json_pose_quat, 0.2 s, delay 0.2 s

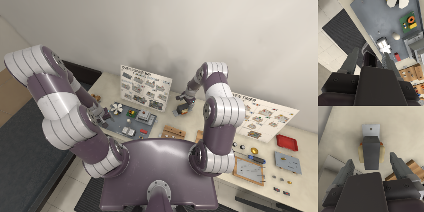R 488 -209 112, 0 2 -100, -87 -49 -1, 94. L 307 326 206, 0 1 -100, 46 -89 -1, 62. Base. Camera 32 1 907, 48 0 -87, -1 -100 0
{"right": {"position": [0.488, -0.209, 0.112], "rotation": [0.009, -0.863, 0.505, 0.003], "gripper": 0.094}, "left": {"position": [0.307, 0.326, 0.206], "rotation": [0.003, -0.972, -0.236, -0.001], "gripper": 0.062}, "base": [0.000, 0.000, 0.000]}

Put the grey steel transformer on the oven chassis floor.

{"right": {"position": [0.491, -0.217, 0.115], "rotation": [0.028, -0.961, 0.273, 0.018], "gripper": 0.064}, "left": {"position": [0.328, 0.262, 0.214], "rotation": [-0.019, -0.992, -0.123, -0.003]}}
